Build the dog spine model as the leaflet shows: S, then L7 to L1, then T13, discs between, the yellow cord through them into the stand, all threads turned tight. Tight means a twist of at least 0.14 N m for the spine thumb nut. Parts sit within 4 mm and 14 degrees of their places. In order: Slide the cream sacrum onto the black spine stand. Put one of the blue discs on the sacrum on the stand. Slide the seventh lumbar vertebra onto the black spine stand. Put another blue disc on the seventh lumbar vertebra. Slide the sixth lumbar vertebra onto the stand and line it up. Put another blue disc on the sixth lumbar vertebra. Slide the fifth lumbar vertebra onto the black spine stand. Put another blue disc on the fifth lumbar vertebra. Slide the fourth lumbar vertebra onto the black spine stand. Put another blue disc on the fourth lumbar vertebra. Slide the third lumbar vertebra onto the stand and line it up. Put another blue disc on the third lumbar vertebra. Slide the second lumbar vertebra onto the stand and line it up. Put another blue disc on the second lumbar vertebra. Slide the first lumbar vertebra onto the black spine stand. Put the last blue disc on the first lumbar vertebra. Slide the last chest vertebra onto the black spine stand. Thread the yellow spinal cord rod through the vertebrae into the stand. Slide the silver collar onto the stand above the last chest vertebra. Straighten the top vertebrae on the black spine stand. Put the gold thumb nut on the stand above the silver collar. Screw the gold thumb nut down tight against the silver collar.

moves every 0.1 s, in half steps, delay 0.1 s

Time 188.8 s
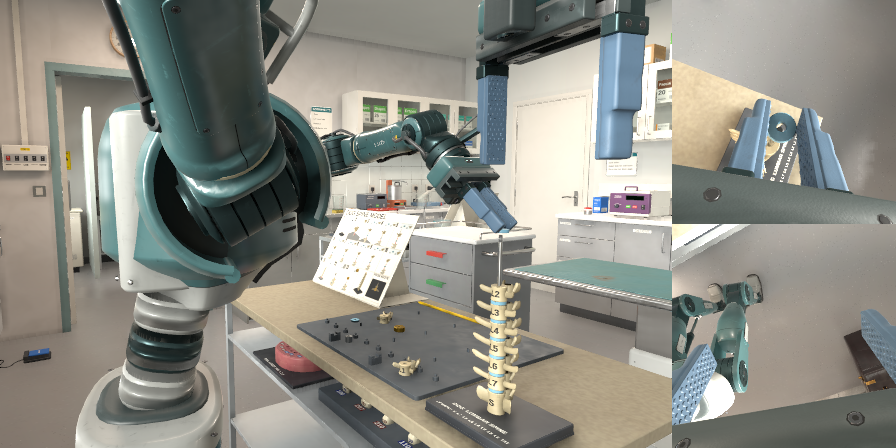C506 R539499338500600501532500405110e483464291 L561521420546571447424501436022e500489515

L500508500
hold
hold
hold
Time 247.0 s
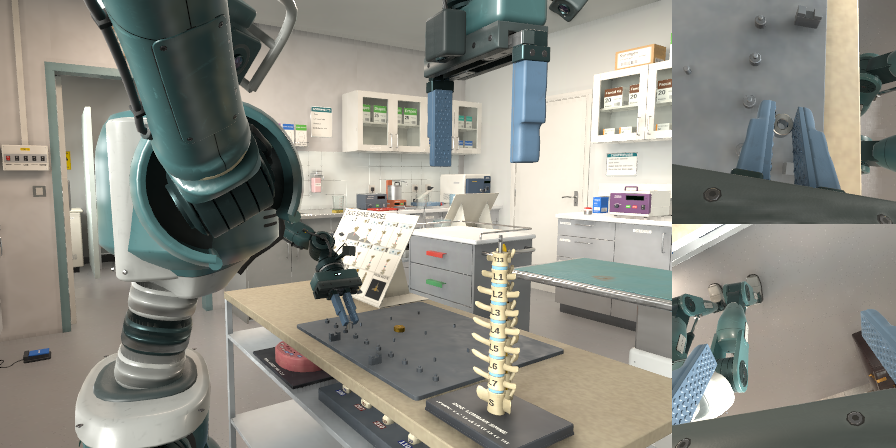C506 R531499354500600501533500406110e476465306 L506584505530571436410499457015e426509559

L531426452500490500500
L538430442500488500500
L542434438500486500500
L544436434500484500500e551484503
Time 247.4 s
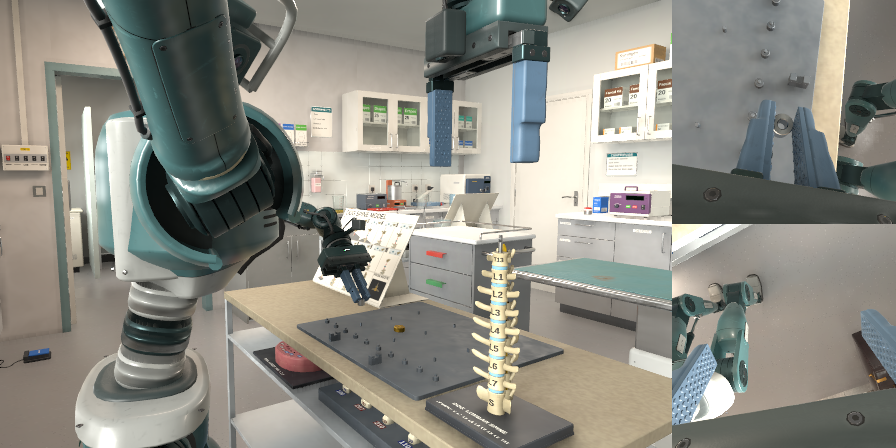C506 R531499354500600501533500406110e476465306 L513566495535571439414500450015e427506559

L545436431498484501500e564476500
L546438430497484500500
L546438430499484498500
L546438430500484500500
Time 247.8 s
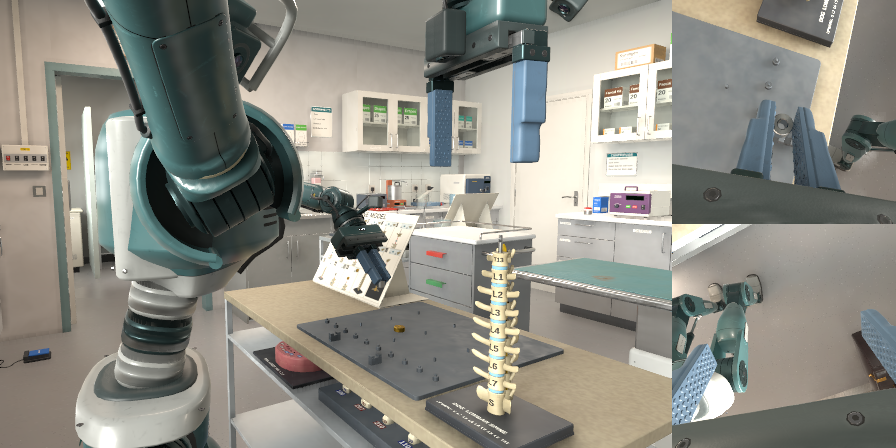C506 R531499354500600501533500406110e476464306 L523553480542571444420500440015e440502559

L545436428498484501500
L546438430498482501500e586460472
L546438430500482500500e585456465
L545438431500484500500e581456458
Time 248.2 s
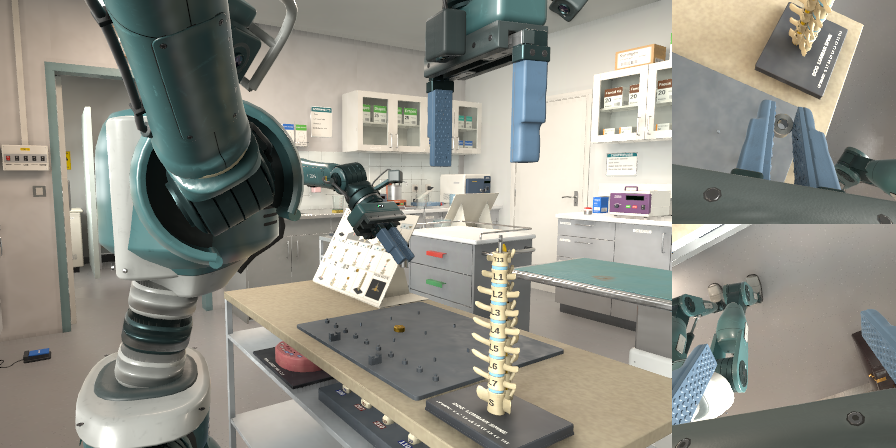C506 R531498354500600501533500406110e476464306 L533540465548572450428500431015e459495554

L546438430500484500500e580456449
L546440430499484498500e575454443
L546440427499484498500
L545444425500484500500
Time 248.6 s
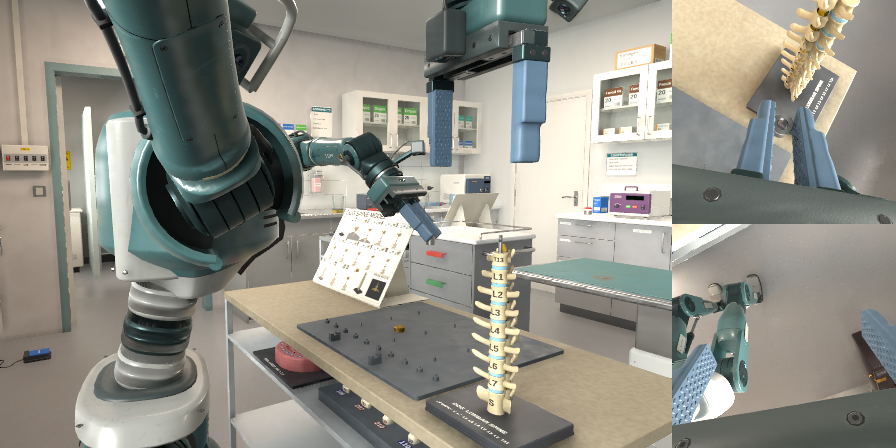C506 R531498354500600501533500406110e476465306 L542527450554571456436501423015e476486543

L543452422500484500500
L542464418500484500500
L536476417499484498500e552468412
L527490432499488498500
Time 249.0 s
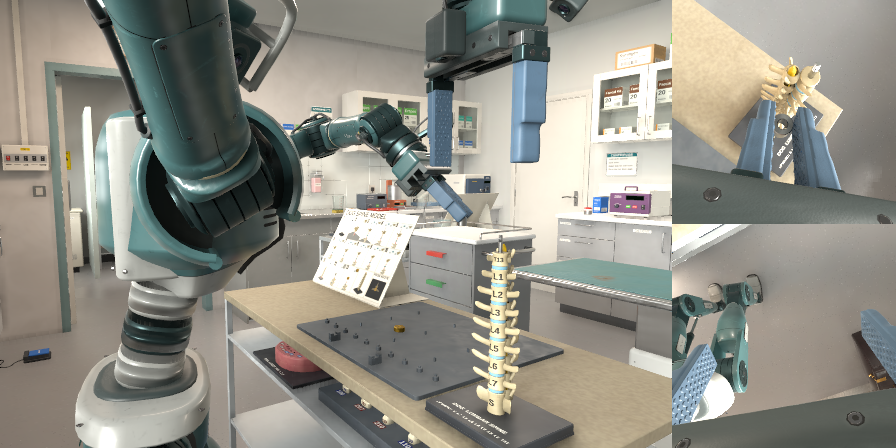C506 R531499354500600501533500406110e476464306 L551518436558572462445501417015e490478527

L518500452500492500500
L510502477500496500500
L502500493
hold
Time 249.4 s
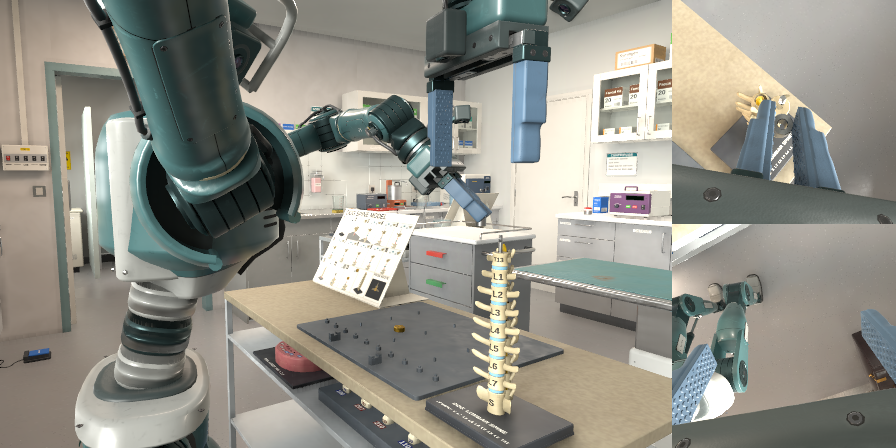C506 R531499354500600501533500406110e476465306 L555517425561572466450501413015e496475515

hold
L515500490
L530502483
L532506482
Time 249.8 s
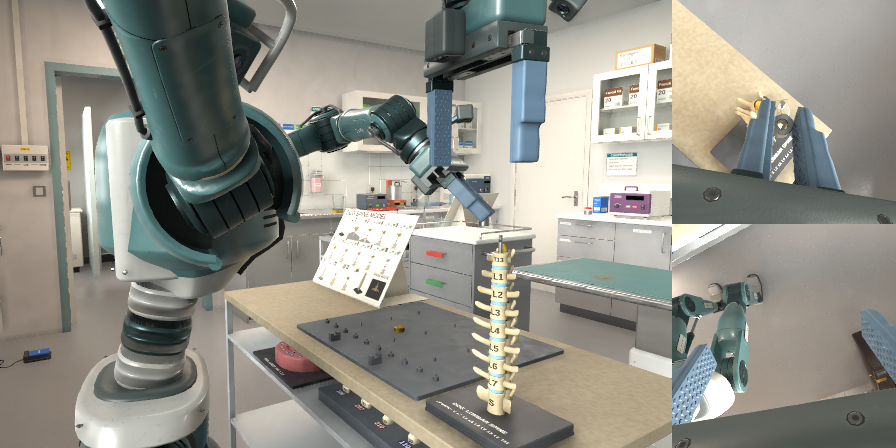C506 R531498354500600501533500406110e476465306 L556517424561571466450501413015e496475514

L526508487
L514512492
L505514496
L500514500
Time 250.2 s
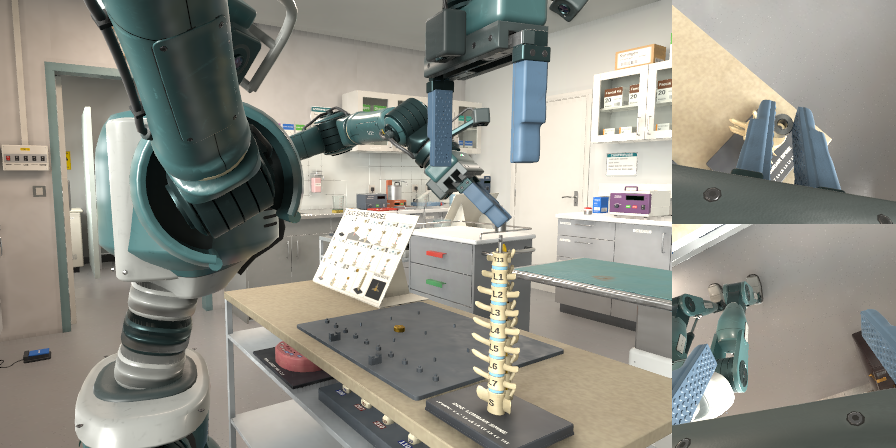C506 R531499354500600501533500406110e476465306 L561519421561572466450501413015e499477510

L500512500
L500508500
L500504500
hold
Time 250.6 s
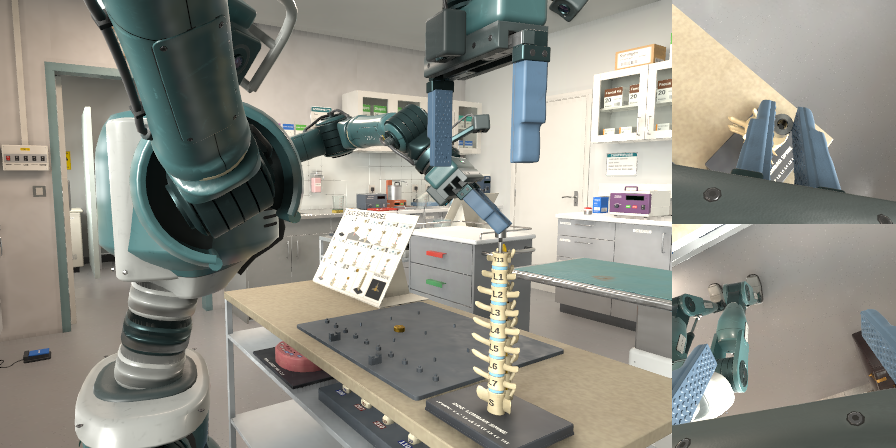C506 R531499354500600501533500406110e476465306 L561521421561571466450501413015e499478510

hold
L500514500
L500526500
L500528500
L500520500
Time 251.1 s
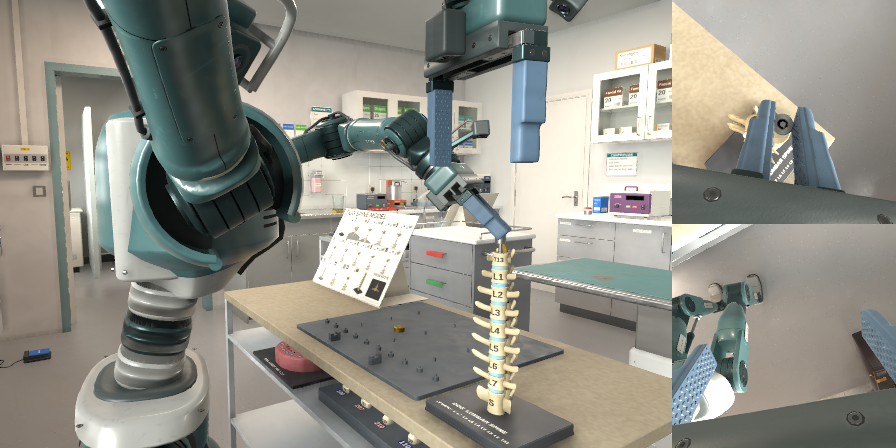C506 R531499354500600501533500406110e476465306 L561524421561571466450501413015e500480510

hold
hold
L500500500
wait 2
L500500500500494500500
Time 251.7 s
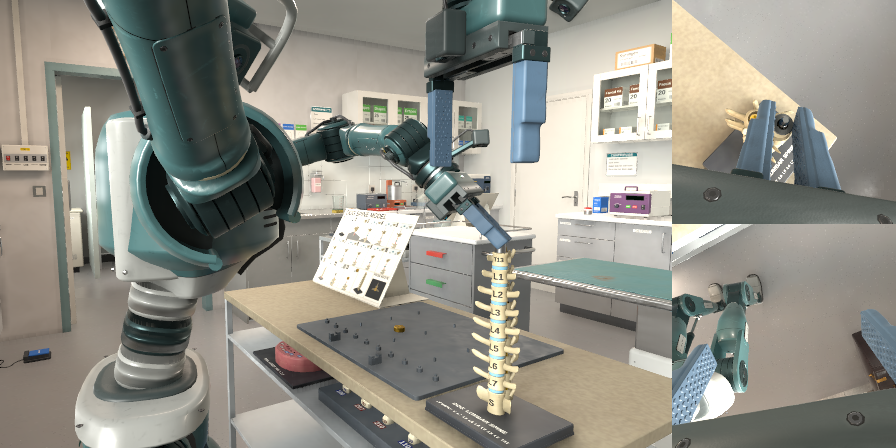C506 R531499354500600501533500406110e476465306 L561527421561571465450501413015e500481510

L500498500500488500500
L500498500500480500500
L501500502500474500500
L501500502500468500500e505480468
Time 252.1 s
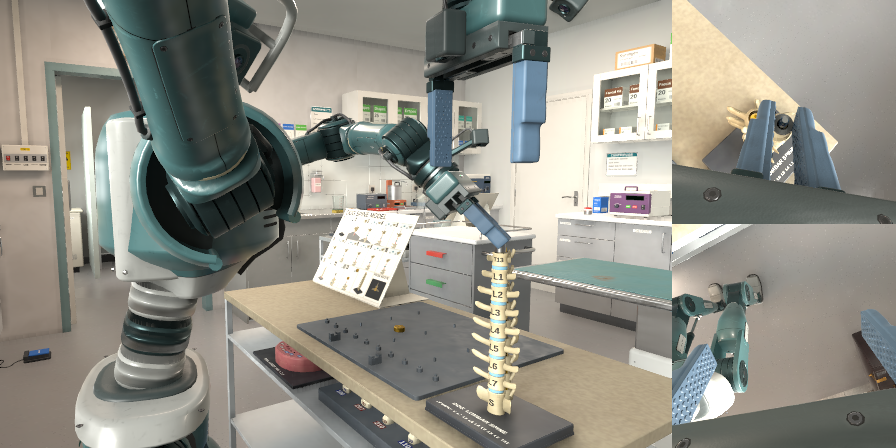C506 R531499354500600501533500406110e476465306 L561527421563571469455501411015e501480508

L503500503500464500517
L500500503502464499500
L500500503502462499500
L500498503500462500500
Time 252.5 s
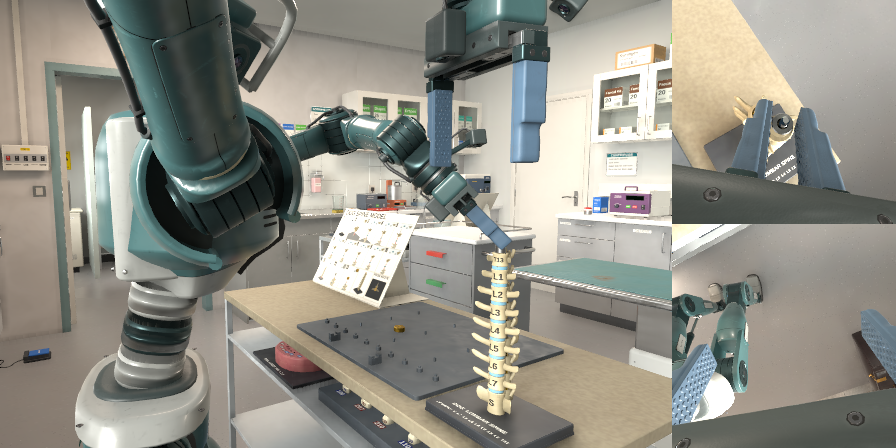C506 R531499354500600501533500406110e476465306 L561527422569571487481501402024e502477500

L500500500500462500500
L501500502500462500500
L500500503500464500500
L500500503500464500500
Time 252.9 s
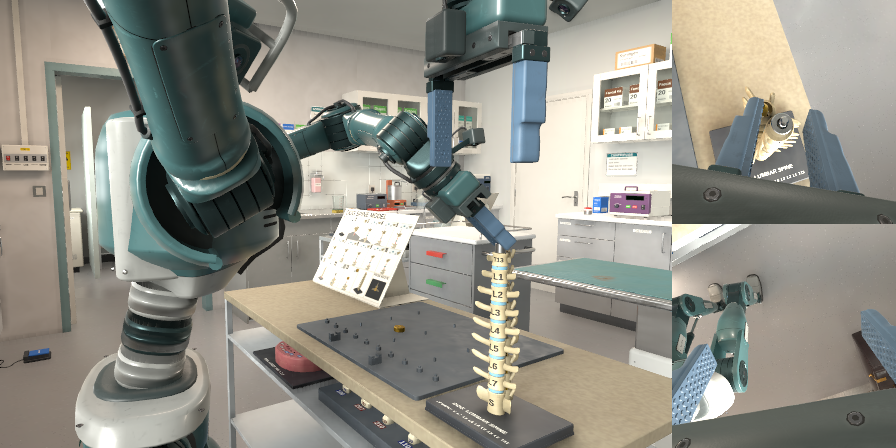C506 R531499354500600501533500406110e476465306 L561527422571571505506501400032e504475490

L498500501500464500500
L498500501500464500500
L498502501500468500500
L500512500500478500500
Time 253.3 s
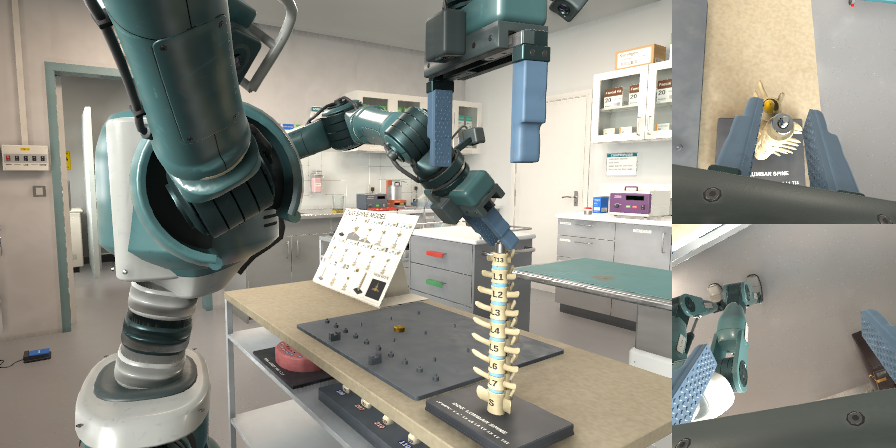C506 R531499354500600501533500406110e476465306 L561526423566571525535501406032e504476480

L500520500500488500500
L501516502
hold
hold
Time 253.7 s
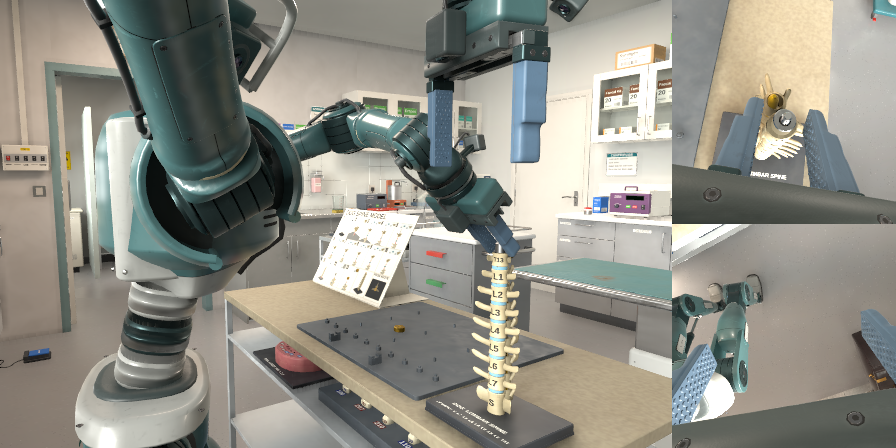C506 R531499354500600501533500406110e476465306 L561529423563571532545501411032e505477476

L500500500500500500497
hold
L500500500500500500497
hold
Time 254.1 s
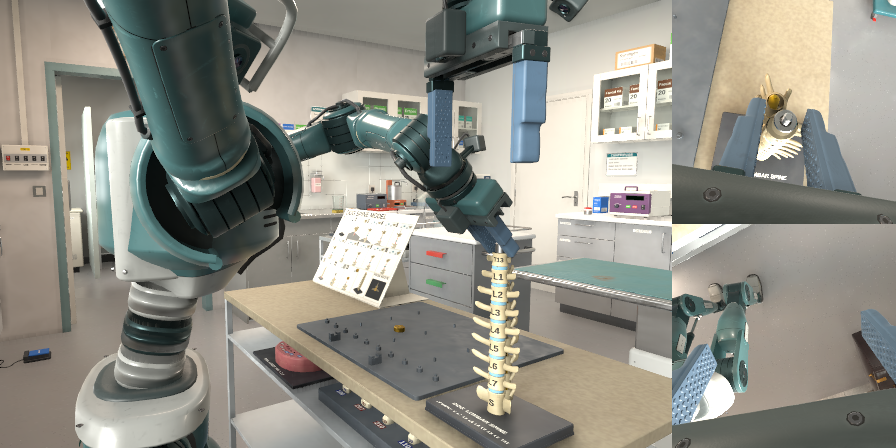C506 R531499354500600501533500406110e476465306 L561529423563571532545501411029e505478476

L500500500500500500497
hold
L500500500500500500497
hold
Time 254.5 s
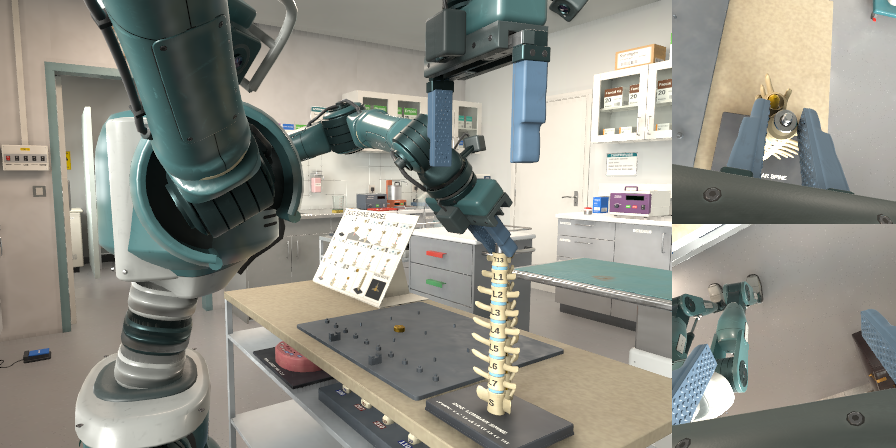C506 R531499354500600501533500406110e476465306 L561529423563571532545501411023e505478476

L500500500500500500497
hold
L500500500500502500497
L500498500500508500500
L500498497500516500500
L500498497500524500497
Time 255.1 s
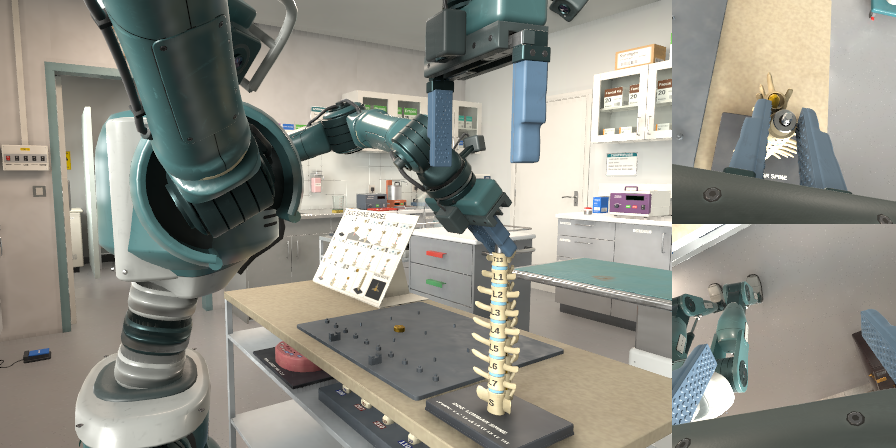C506 R531499354500600501533501406110e476465306 L561529423563571532544501410021e505477477

L502500499500532500500
L502500499500536500500
L500500497500536500500
L500500497500536500500
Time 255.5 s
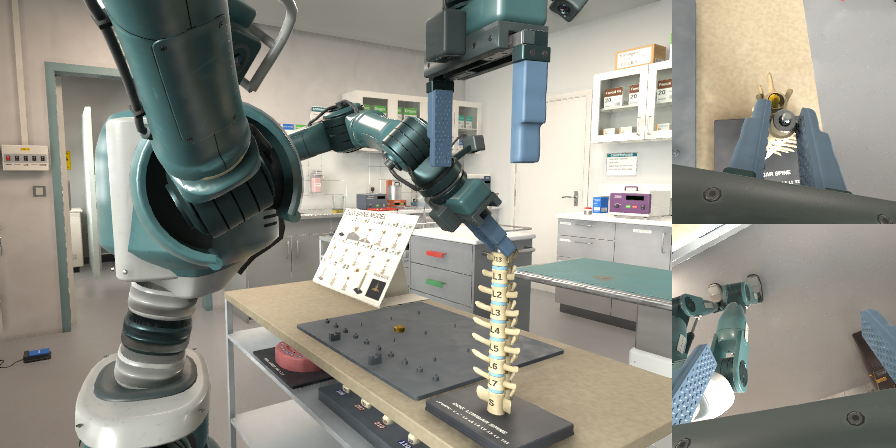C506 R531499354500600501533501406110e476465306 L562529422568571519526501403021e505476485

L499500498500536500500
L499500498500534500500
L500500497500528500500e493498533
L502500499500522500500
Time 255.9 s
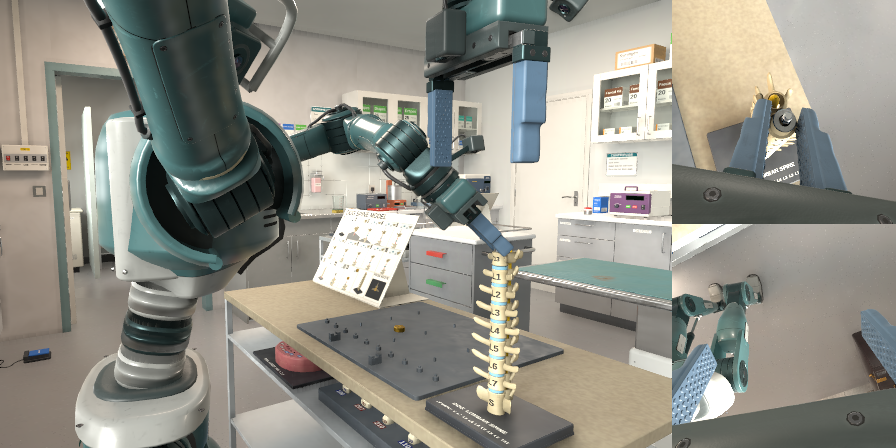C506 R531499354500600501533501406110e476465306 L561529422571571498497501400021e504477495

L502502499500516500500
L500502500
hold
hold
